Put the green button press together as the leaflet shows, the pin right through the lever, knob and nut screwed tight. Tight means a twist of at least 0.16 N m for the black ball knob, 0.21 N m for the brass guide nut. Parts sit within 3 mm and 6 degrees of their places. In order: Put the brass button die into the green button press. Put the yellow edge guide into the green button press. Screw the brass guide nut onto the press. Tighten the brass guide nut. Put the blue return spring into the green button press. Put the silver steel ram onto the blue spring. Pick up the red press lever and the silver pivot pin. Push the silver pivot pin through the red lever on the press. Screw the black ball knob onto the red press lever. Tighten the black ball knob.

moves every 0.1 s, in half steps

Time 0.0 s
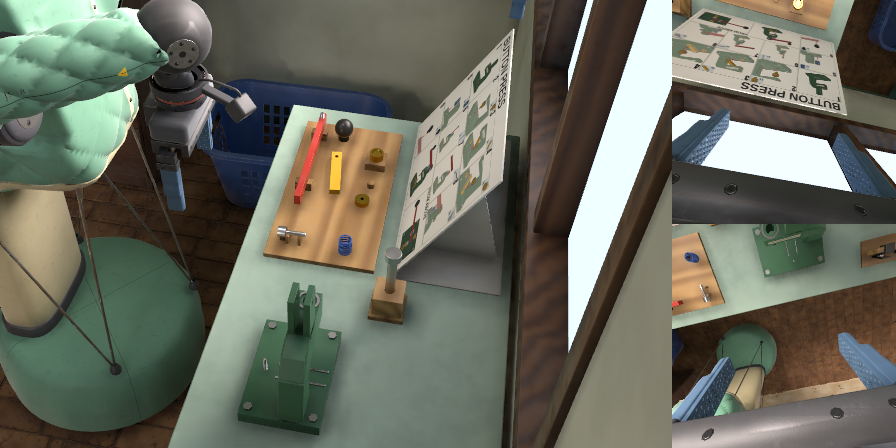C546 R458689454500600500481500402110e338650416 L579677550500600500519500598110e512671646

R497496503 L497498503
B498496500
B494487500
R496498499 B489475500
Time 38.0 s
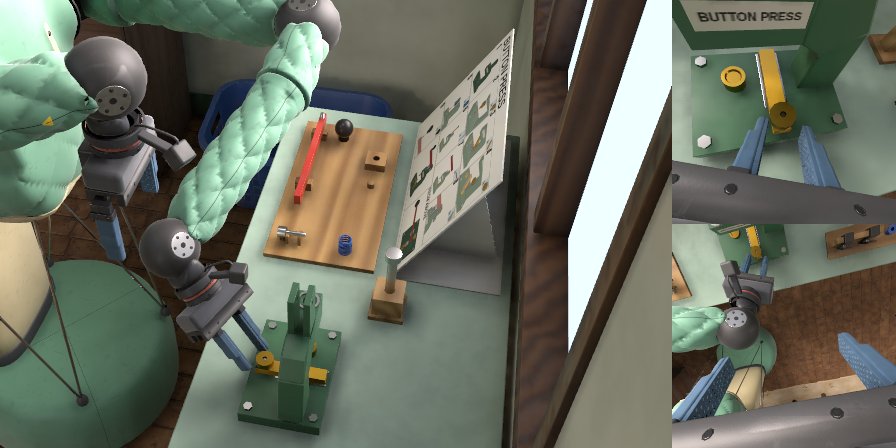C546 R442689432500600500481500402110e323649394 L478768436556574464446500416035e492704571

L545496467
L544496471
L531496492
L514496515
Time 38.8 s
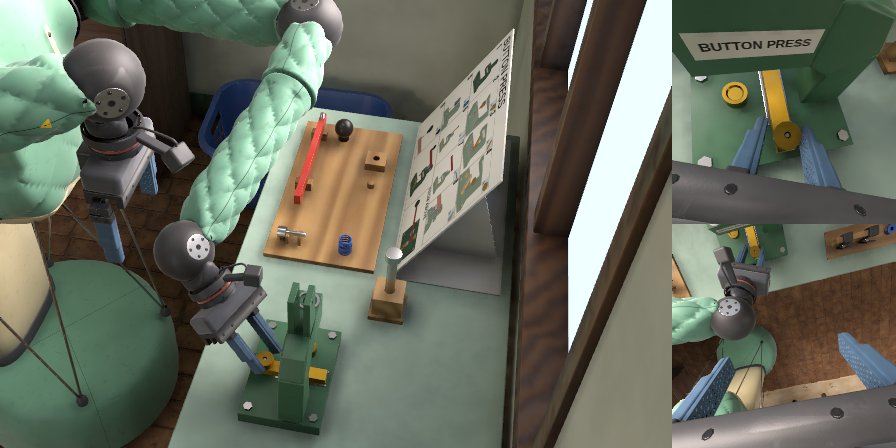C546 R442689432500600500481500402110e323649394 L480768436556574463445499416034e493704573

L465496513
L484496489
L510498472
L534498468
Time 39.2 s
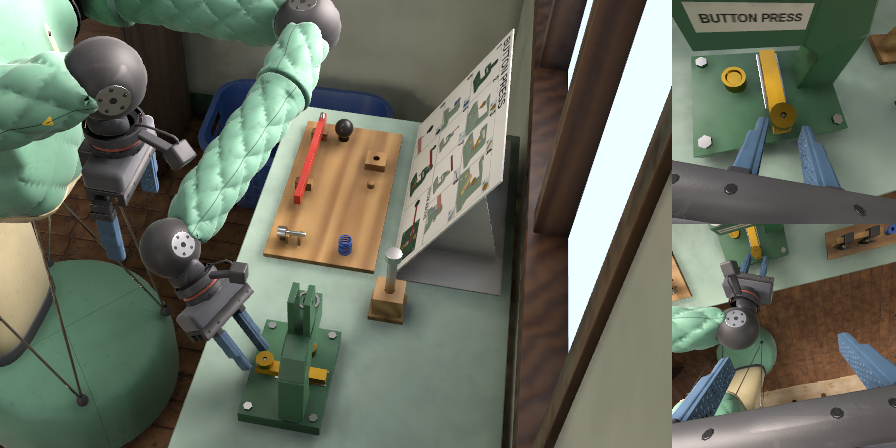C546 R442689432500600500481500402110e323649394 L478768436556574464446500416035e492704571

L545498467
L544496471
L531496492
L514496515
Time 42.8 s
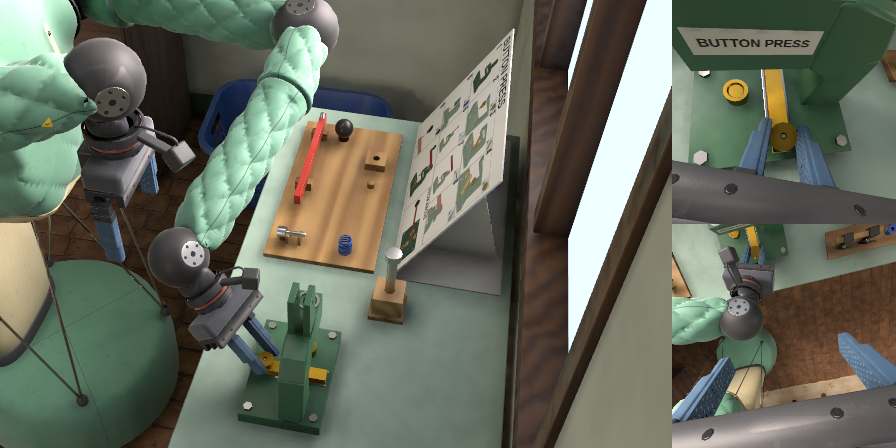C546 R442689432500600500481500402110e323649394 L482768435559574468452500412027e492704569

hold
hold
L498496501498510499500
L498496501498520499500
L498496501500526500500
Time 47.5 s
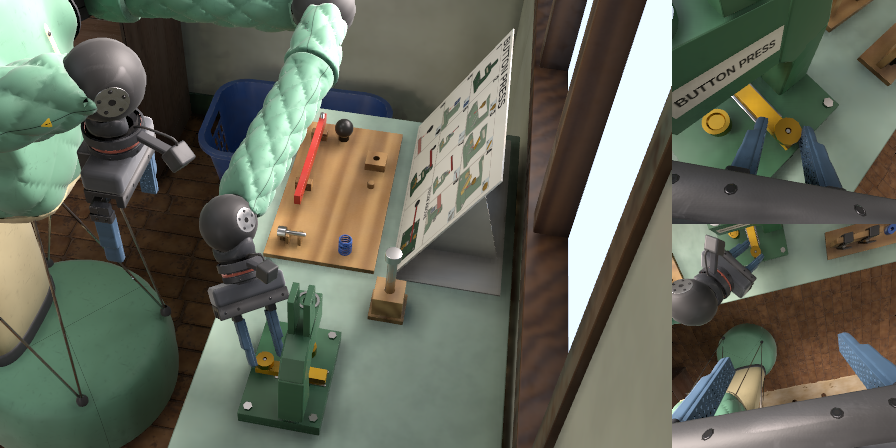C546 R442689432500600500481500402110e323649394 L481768436528574438409499459035e500706590

L506496487
L513498491500496500500
L520498502501494498500e498500493
L521498512501494498500e500500500
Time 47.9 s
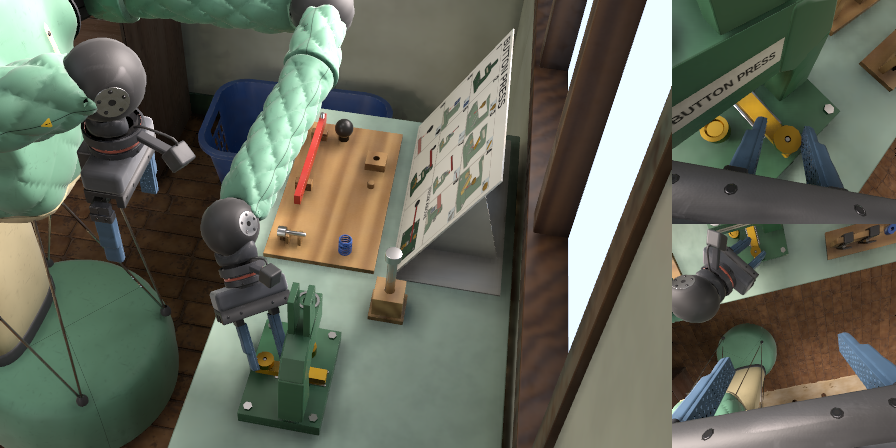C546 R442689432500600500481500402110e323650394 L482768434528574439410499457037e499706588

L520498518501494498500e502502507
L517498522e502502507
L514498525
L512498524501498496504
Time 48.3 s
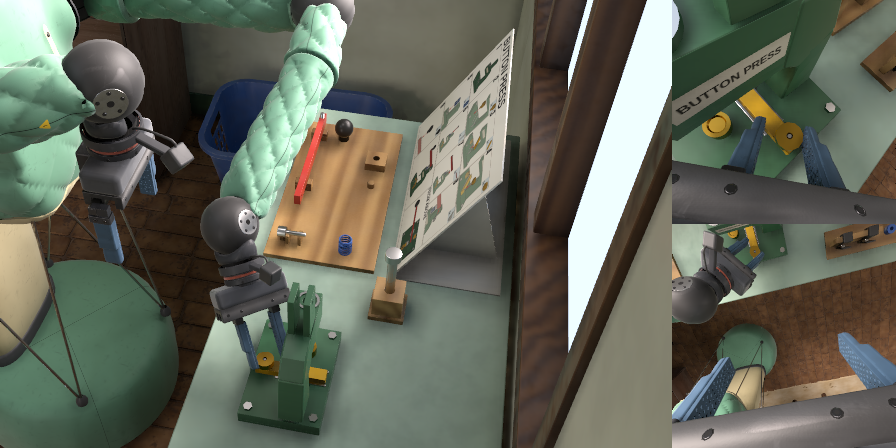C546 R442689432500600500481500402110e323649394 L482768435528574439410498456039e500706590

hold
L516498517503496497500
hold
hold
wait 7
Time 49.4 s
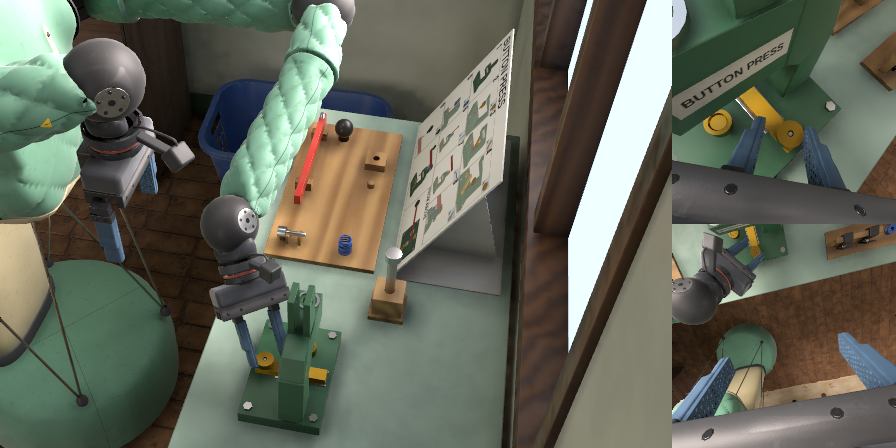C546 R442689432500600500481500402110e323649394 L482768436528573438410498456039e500706590

hold
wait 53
L518498518
L519498520505498497500
L520498523505500497500
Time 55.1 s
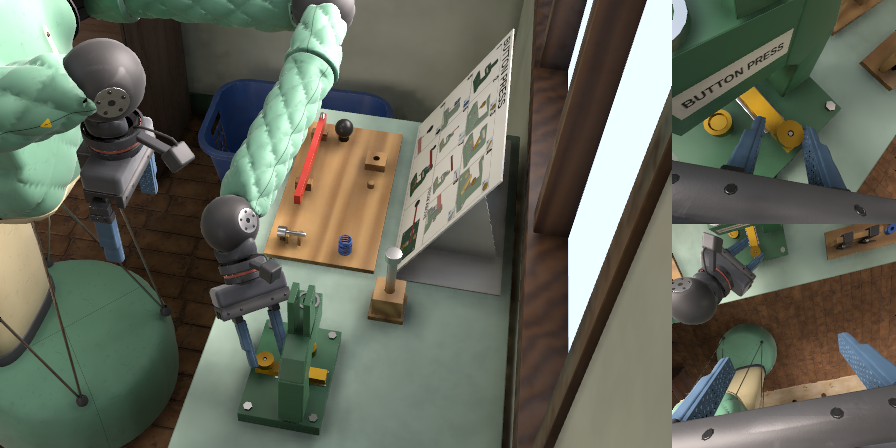C546 R442689432500600500481500402110e323649394 L482768436528574438410497457040e500706591

L520498525504500495490
L519498526504500495500
hold
L524498519504496495494
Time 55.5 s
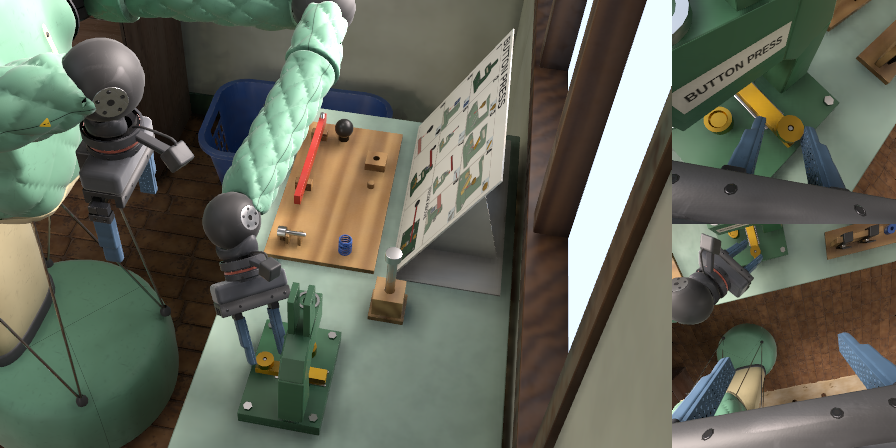C546 R442689432500600500481500402110e323649395 L481768437525574437408497460039e500707592

L524498517504494495500
hold
hold
hold
hold
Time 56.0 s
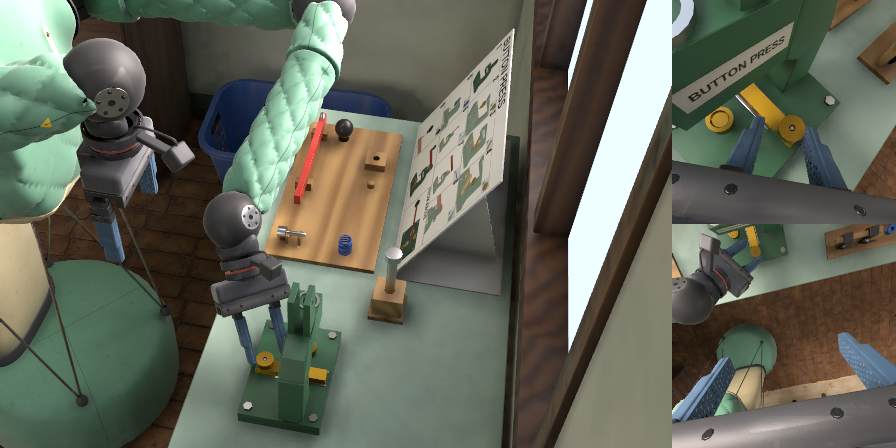C546 R442689432500600500481500402110e323649394 L481768437526573437409498460041e500706592

L506496508
L491494502504496495508
L489488503
L491480510
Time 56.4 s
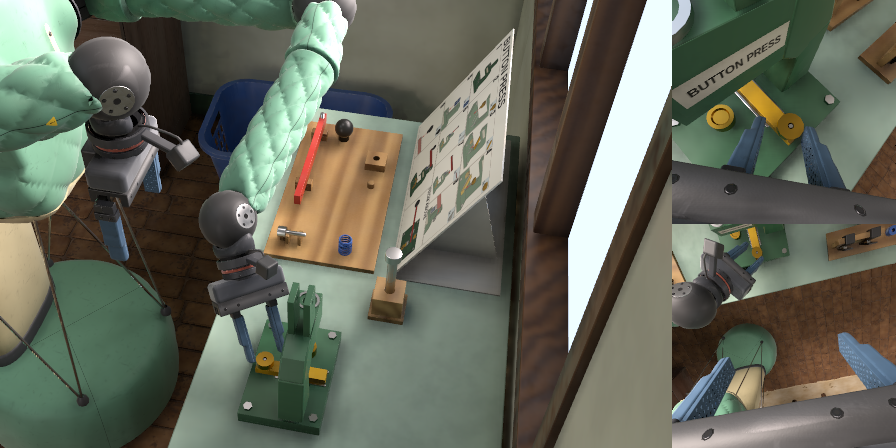C546 R443689433500600500481500402110e324649394 L481767438528574438409499458039e500706591

L491470522
L495462540500500500500e504476528
L502458565500502500500
L513460585500504500500
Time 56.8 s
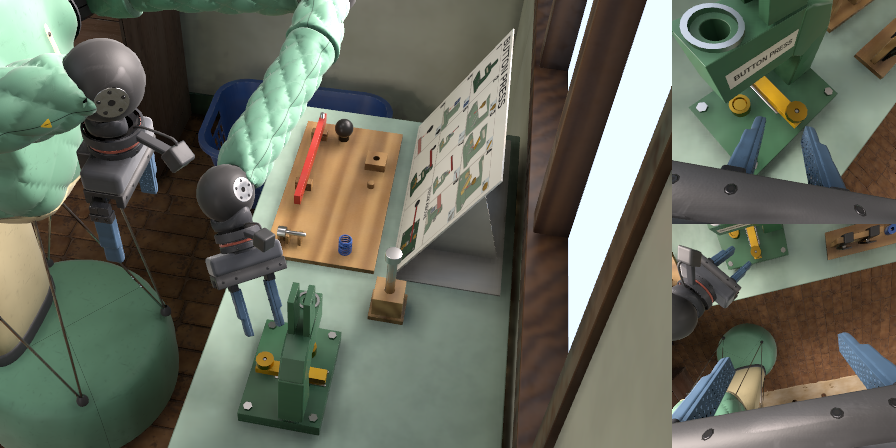C546 R442689432500600500481500402110e323650394 L480761445528574439409500459039e501700598

L527464602502506501500e514482596
L535472608502506501500e511484605
L543478608500506500500e507494610
L553486611500506500500e503500618
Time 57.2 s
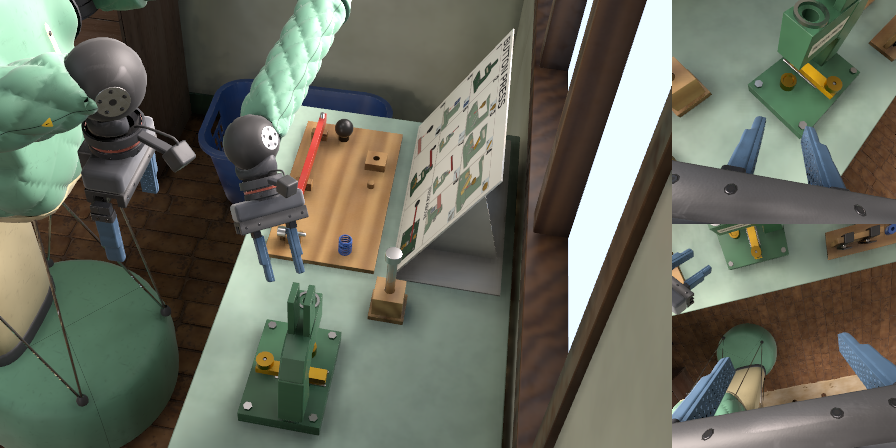C546 R442689432500600500481500402110e323650394 L488755469525574437407500463039e503696622

L559492605e499502612
L566498603500504500500e494506613
L569506597500506500500e491514604
L568512587500506500500e489518586
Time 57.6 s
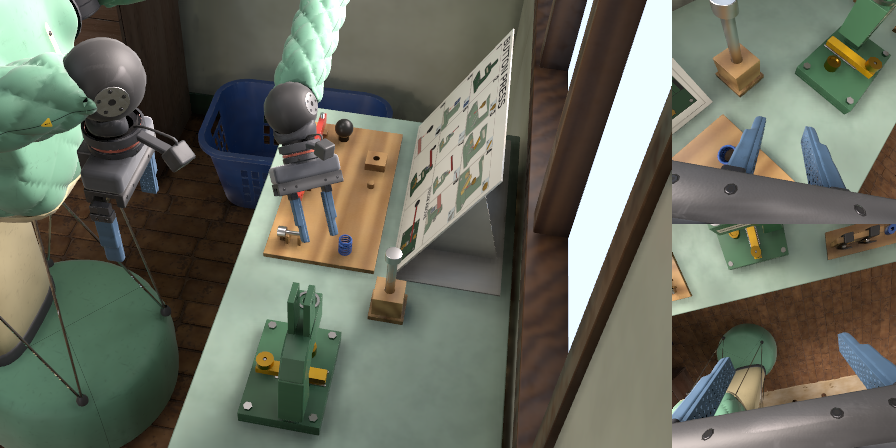C546 R442689432500600500481500402110e323650394 L503755490523574436406500466039e502697647

L562518574
L550520558502502501500
L531518536
L517514520500502500500
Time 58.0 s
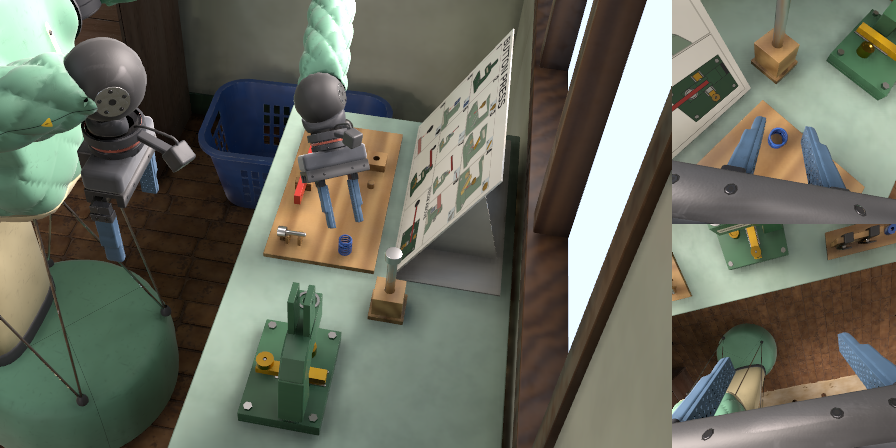C546 R442689432500600500481500402110e322650394 L512760501522574437405500468039e500700660

hold
L499500504
hold
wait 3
L498498501
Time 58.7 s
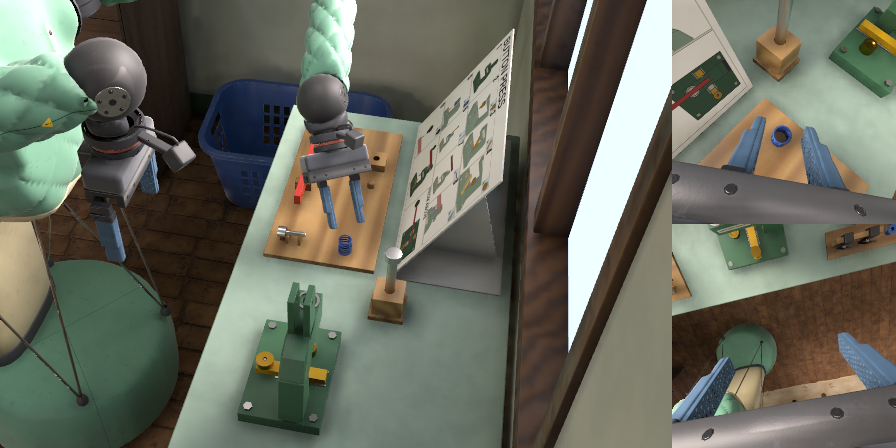C546 R442689432500600500481500402110e323650394 L512760501521574436405500468039e500701661

L498500499
hold
hold
hold
L498510499
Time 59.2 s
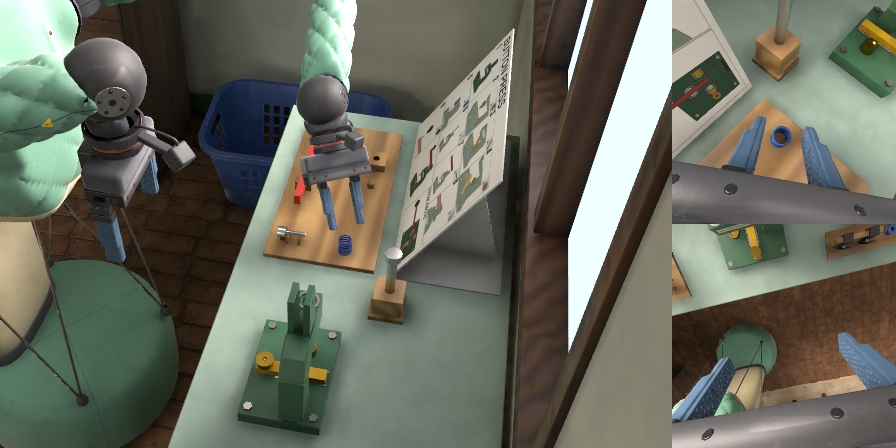C546 R442689432500600500481500402110e323650394 L512761501521574436405500468039e500701661

L499524496e506516487
L500540494e508524481
L499544496e508530481
L498538499e506526487
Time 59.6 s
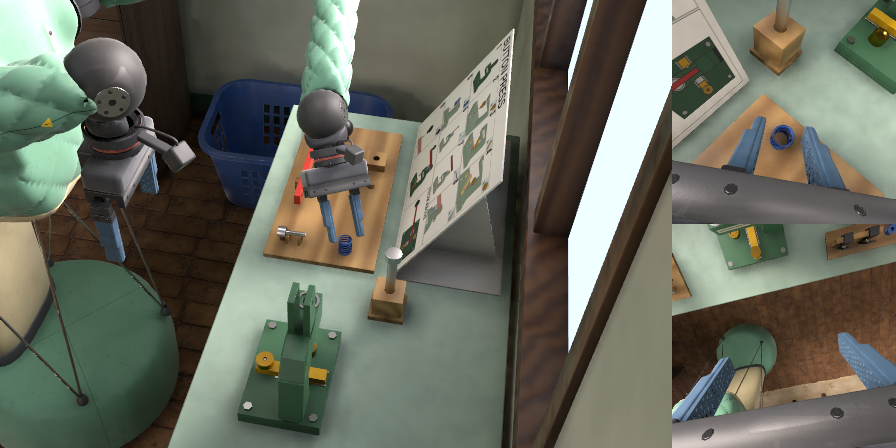C546 R442689432500600500481500402110e323650394 L512769499521574436405500469039e501705659

L498522501e504522493
L498506501e503510490
Le502506492
hold
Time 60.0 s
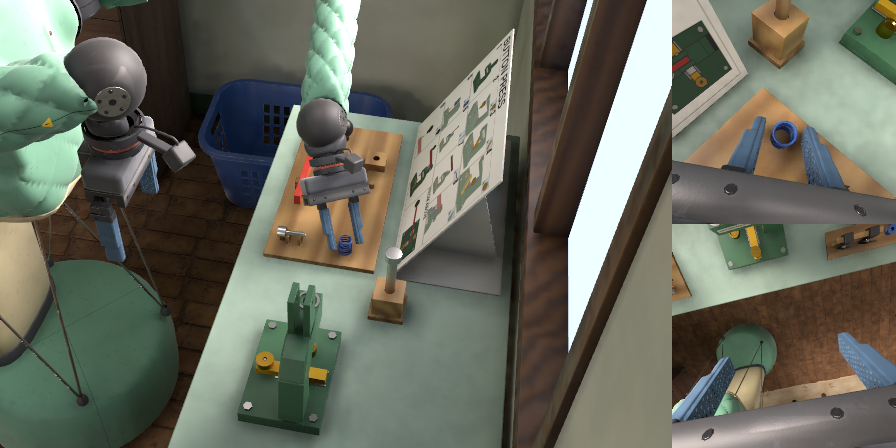C546 R442689432500600500481500402110e323651394 L512772499521574436405500468039e501707658

L499498502500500500461
hold
hold
hold
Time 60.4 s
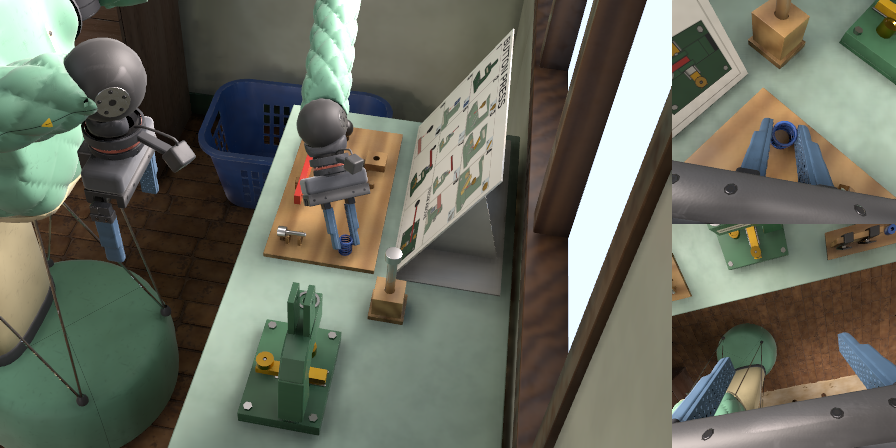C546 R442689432500600500481500402110e323651394 L512772499521574436405500469024e501708658

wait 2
L498490501
L498478501
L497460497
L493444488500502500500e501472482
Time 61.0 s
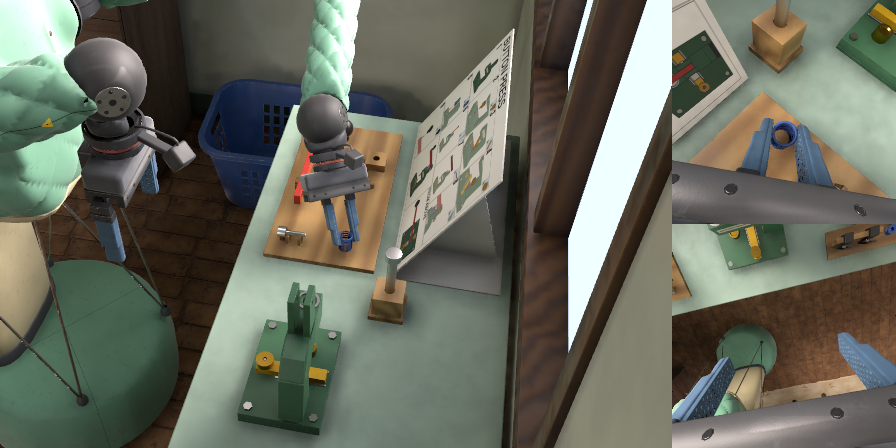C546 R442689432500600500481500402110e323651394 L512768499521574436405500468024e501706658

L485428466500508500500e503458461
L478422446500514500500
L470422425500518500500
L464420408500522500500
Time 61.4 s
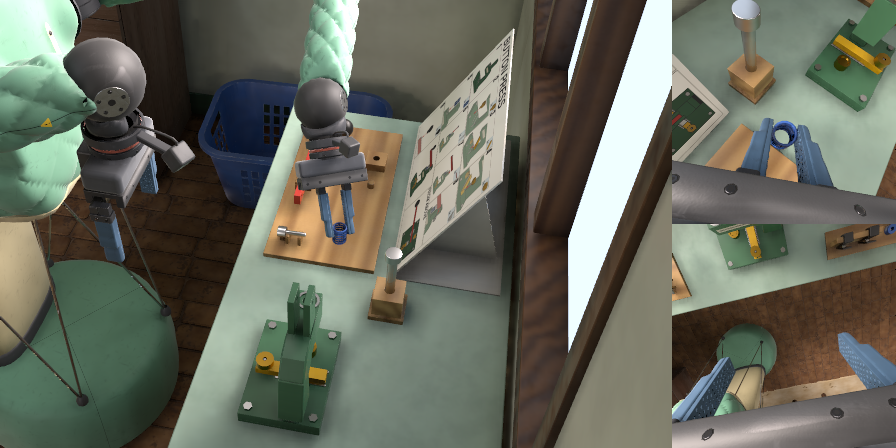C546 R442689432500600500481500402110e322650394 L508753487515574435403500477024e502697648

L462424403500524500500e507476404
L461424399500524500500
L462430403498522499500
L465440406498520499500
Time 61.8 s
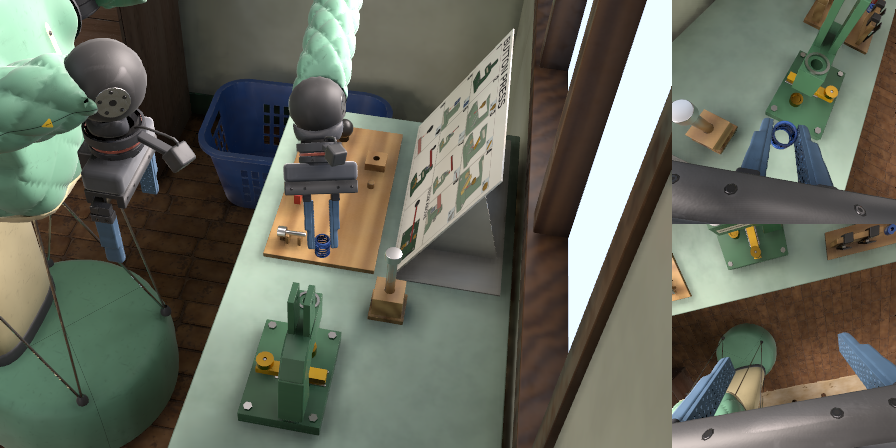C546 R442689432500600500481500402110e323650394 L501738466504575434400500494024e502691629

L475460414498514499500
L481478422498510499500
L488494434e495512424
L492504448e495510440
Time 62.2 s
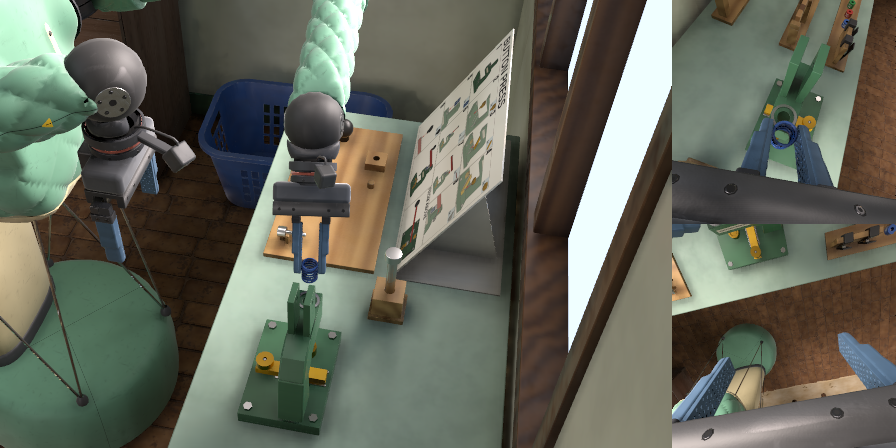C546 R442689432500600500481500402110e323650394 L497733448498575434400500502024e502692612

L496506465
L496504478
L498500491
hold
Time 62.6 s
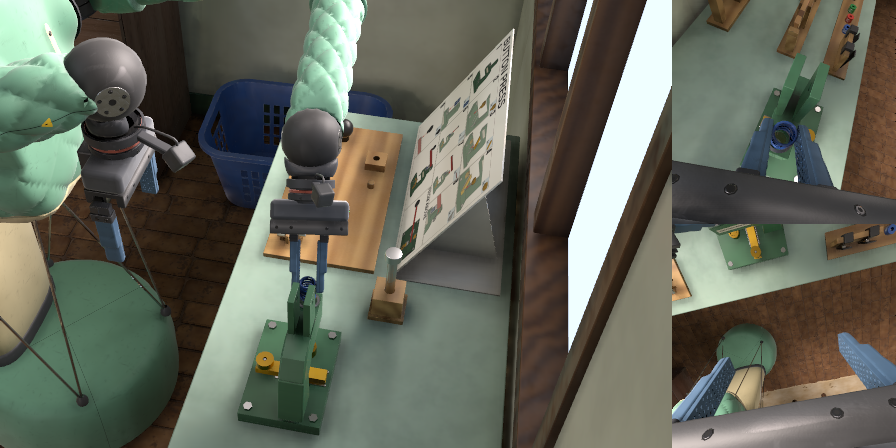C546 R442689432500600500481500402110e323650394 L496735443499574433400500502024e501692606

hold
hold
hold
L498500501
L498504501
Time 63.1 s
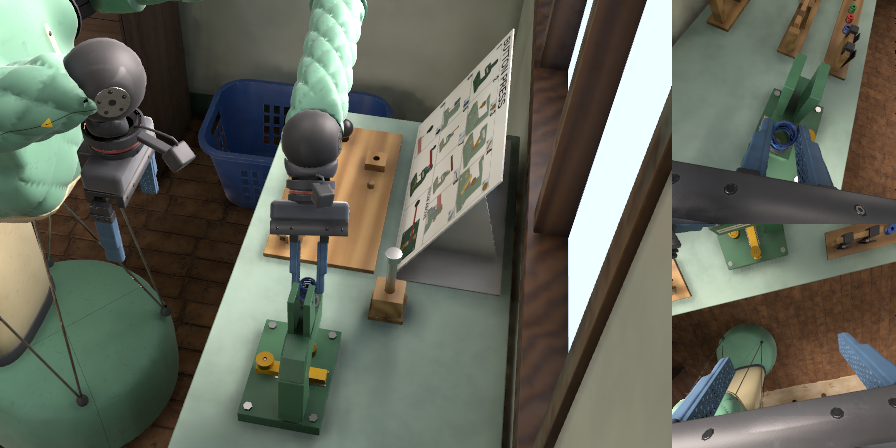C546 R442689432500600500481500402110e323650394 L496735442499574433400500502024e501693606

L499506502
L499508502
L499508502
L497506503
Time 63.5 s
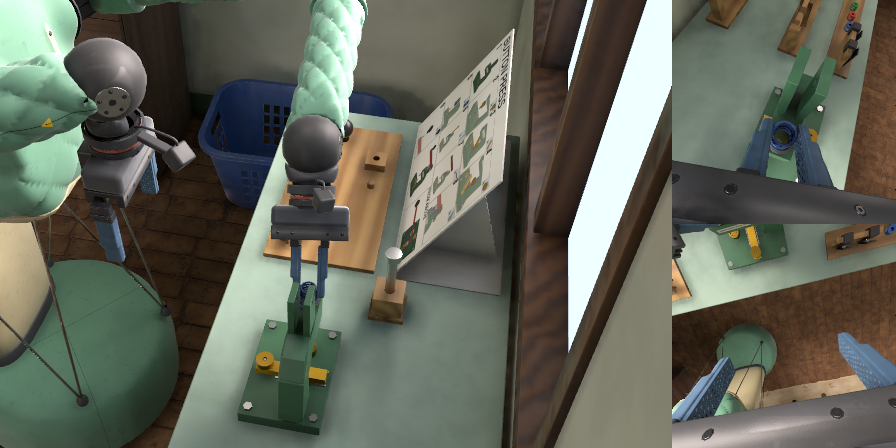C546 R442689432500600500481500402110e323650394 L496737442499574433400500502024e501694606

hold
L498496501
hold
hold
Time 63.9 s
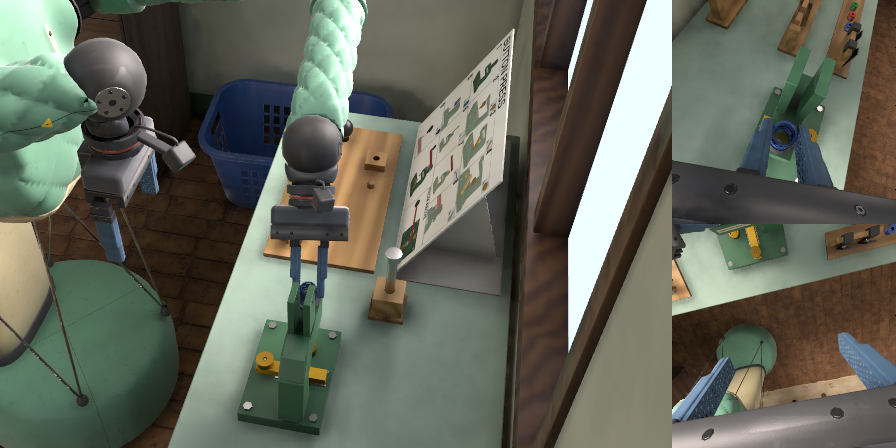C546 R442689432500600500481500402110e323650394 L496737442499574433400500502024e501694606

L499496504
hold
hold
L497498503500500500512
hold
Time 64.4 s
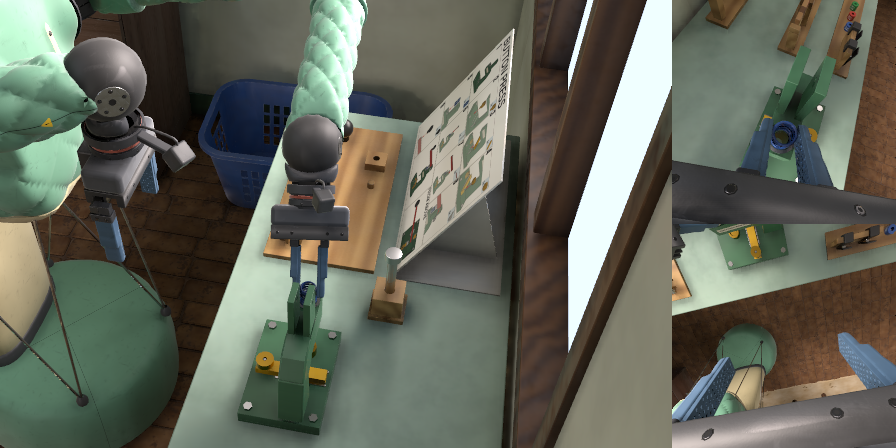C546 R442689432500600500481500402110e323650394 L496737442499574433400500502024e501694606

hold
hold
hold
L498490506
L499482510
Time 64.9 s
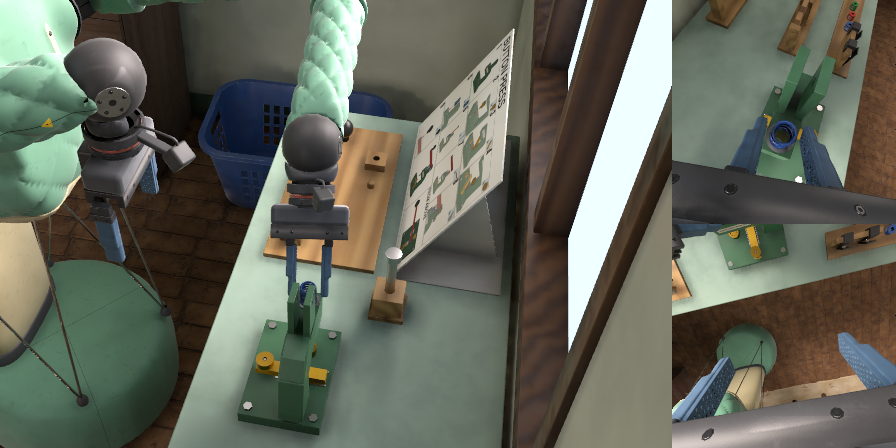C546 R442689432500600500481500402110e323650394 L496736443499574433400500502036e501694606

L510474524502500501500
L527470537502500501505
L553472555504500499500
L572484567508500500500
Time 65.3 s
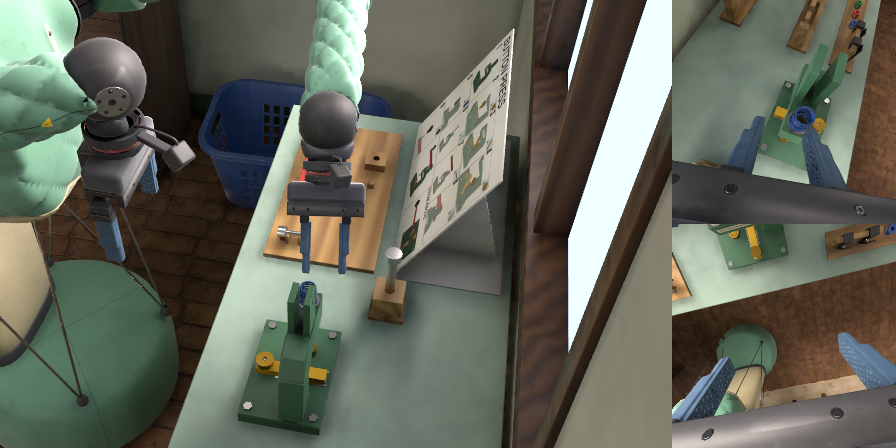C546 R442689432500600500481500402110e323650394 L504732451499576435400500502041e502692612

L594494577510500501500
L604502580511500499500
L592506571511500499500
L574510559508500500500
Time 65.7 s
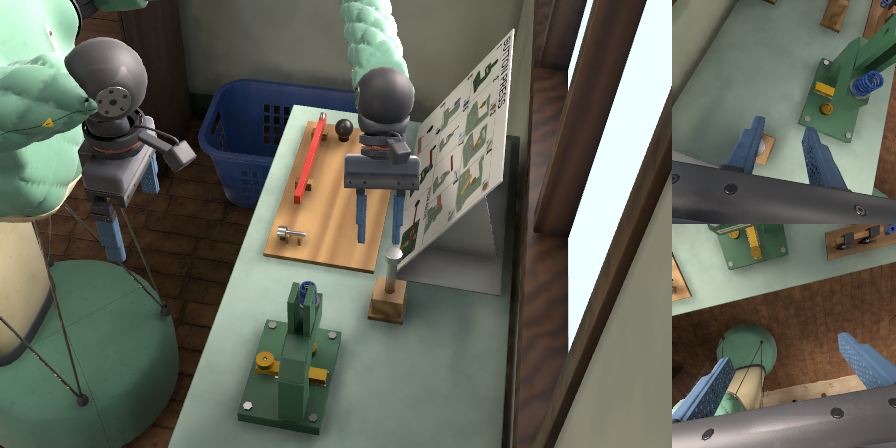C546 R442689432500600500481500402110e323650394 L523733465499580441400500502041e503696623

L545514538506500500500
L523512521
L508506509
hold
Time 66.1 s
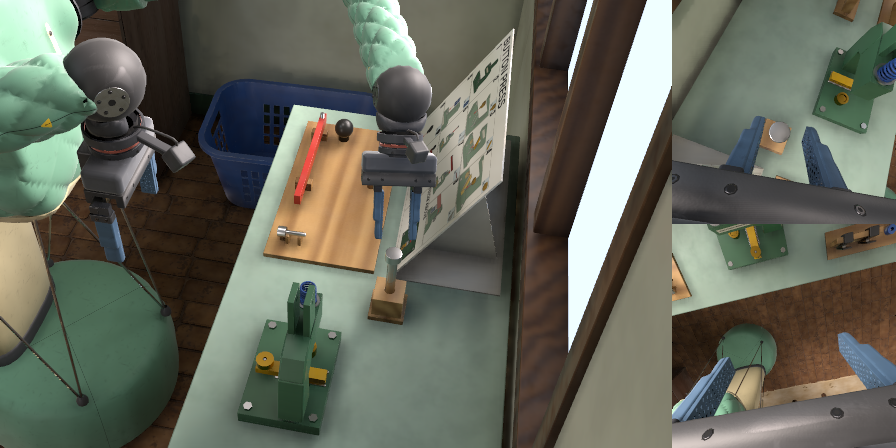C546 R442689432500600500481500402110e322650394 L530736470498582443400500502041e504698626

hold
hold
L499510498e501506484
L497524495
L498540493
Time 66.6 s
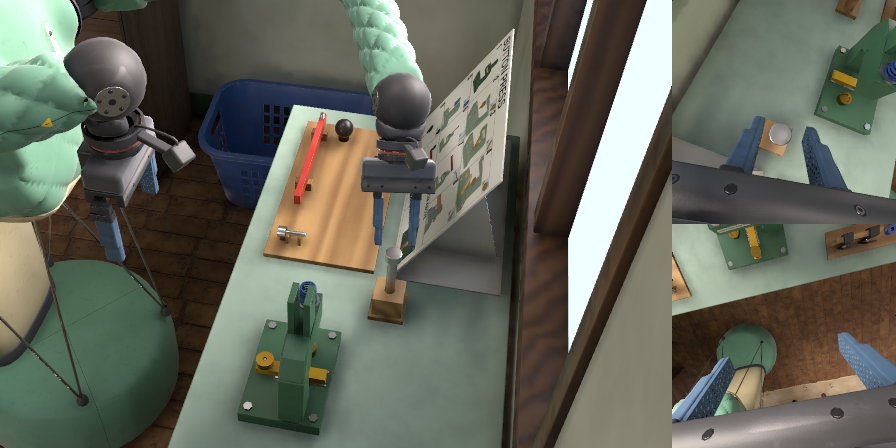C546 R442689432500600500481500402110e323650394 L530738470499582443400500502041e504698625

L497546495
L499538498
L499522502
hold
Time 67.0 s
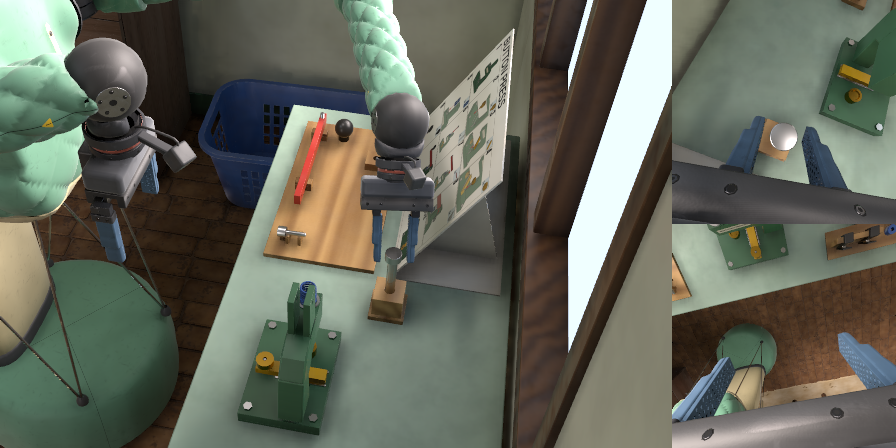C546 R442689432500600500481500402110e323650394 L530747468499582443400500502041e504702624

L497500503
hold
L498498501500500500460
hold
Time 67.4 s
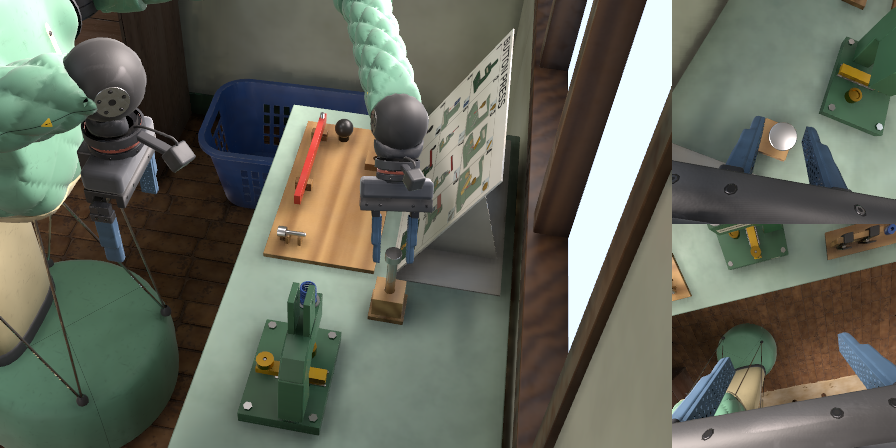C546 R442689432500600500481500402110e322650394 L529747468499582443400500502041e504702624

hold
hold
L499496504
hold
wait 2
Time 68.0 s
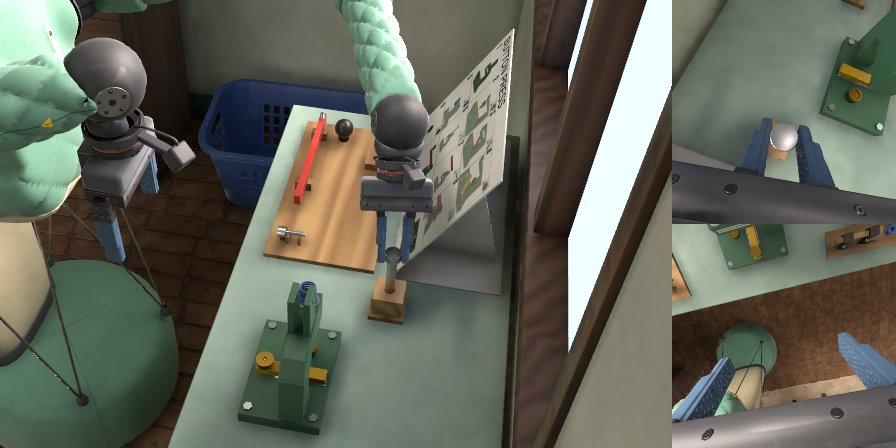C546 R442689432500600500481500402110e322650394 L529747469498582443400500502026e504702624

L499488502
L499478502
L498458501
L497442503
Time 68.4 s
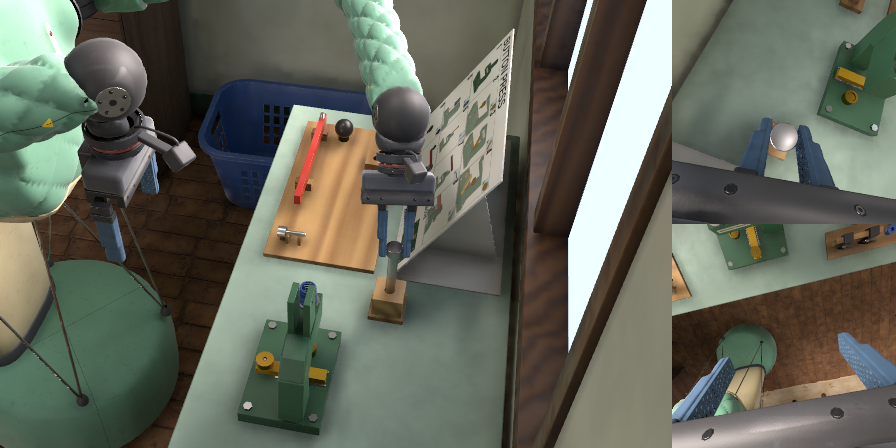C546 R442689432500600500481500402110e322650394 L530742468498582443400500502026e504701624

L497418503
L498404501
L488394497
L476392489500502500500
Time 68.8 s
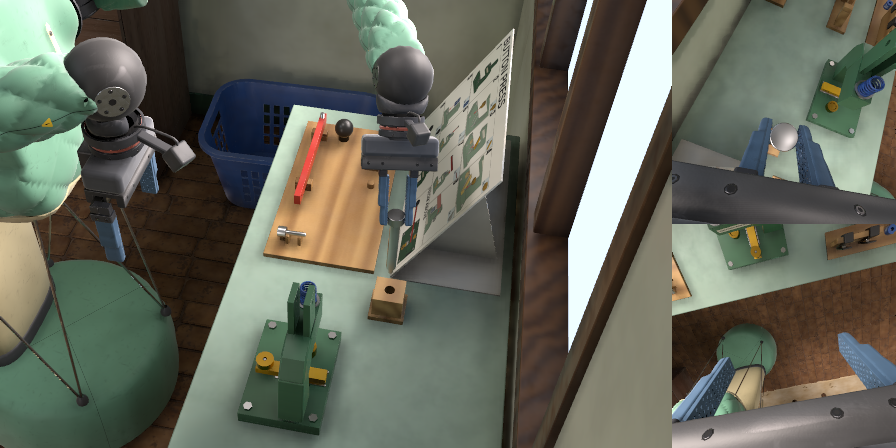C546 R442689432500600500481500402110e322650394 L528723468498582443400500502026e503692623

L455402474500504500500e487454459
L433414459498506499500e486454448
L415432448498508499500
L407442441500510500500
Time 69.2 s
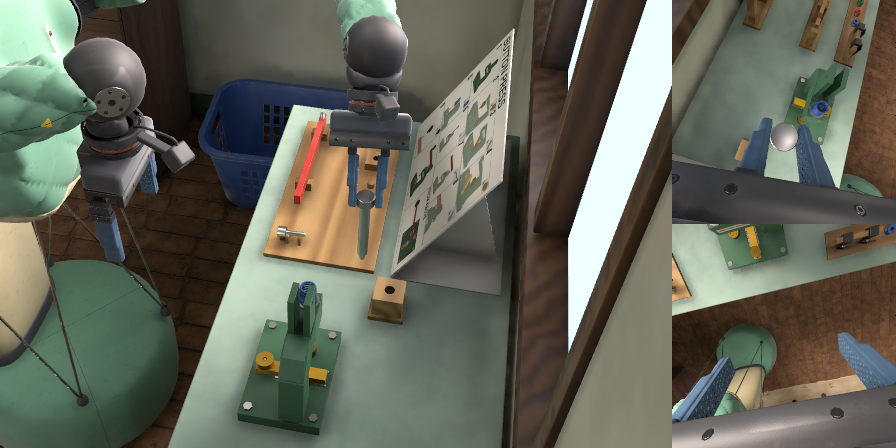C546 R442689432500600500481500402110e322650394 L514707458496582443400500507026e499681615

L409456440500508500500
L421470442498506499500
L442486450
L458494457
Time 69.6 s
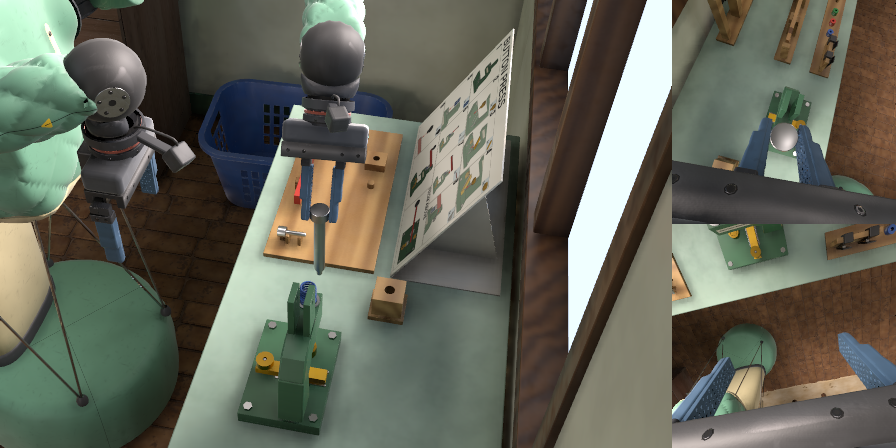C546 R442689432500600500481500402110e323650394 L499702446494582443401500511026e496676603

L475498472
L484498483
L493496494
L496496501
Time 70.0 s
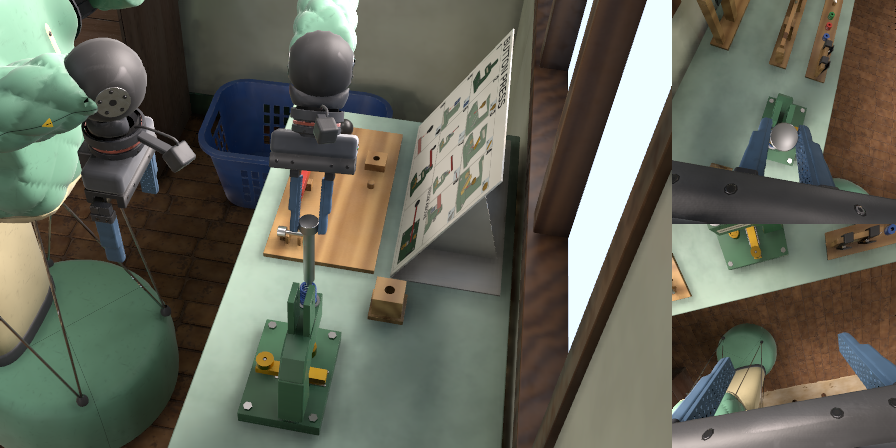C546 R442689432500600500481500402110e323650394 L496702442494582443401500511026e495676599

hold
hold
L499502504
L499510504
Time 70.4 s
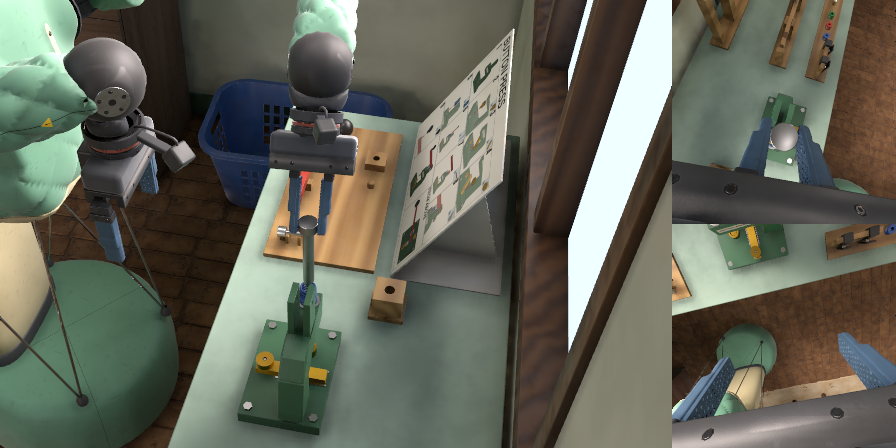C546 R442689432500600500481500402110e323650394 L496703442494582443401500511026e495676599

L499526504
L499540504
L497552503499502502500
L497554503
